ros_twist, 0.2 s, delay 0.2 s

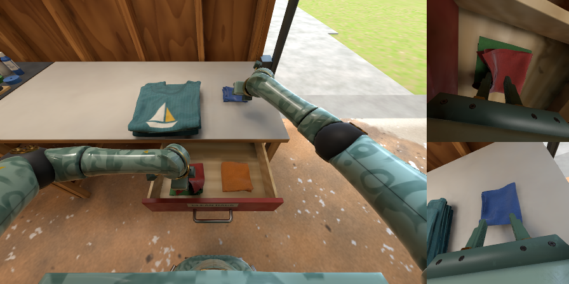R 790 -125 886, 73 15 -66, 9 -99 -13, 49. L 422 104 751, 21 -1 -98, 98 1 21, 27. Base. Head 0 52. Camera 171 0 1297, 62 0 -78, 0 -100 0

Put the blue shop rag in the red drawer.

right_twist: {linear: {x: 0.000, y: 0.000, z: 0.000}, angular: {x: 0.00, y: 0.00, z: 0.00}}
right_gripper: {position: 0.049}
left_twist: {linear: {x: -0.041, y: 0.000, z: 0.018}, angular: {x: 0.00, y: 0.26, z: 0.02}}
left_gripper: {position: 0.027}
cmd_vel: {linear: {x: 0.000, y: 0.000}, angular: {z: 0.00}}
head: {pan: 0.00, tilt: 0.00}
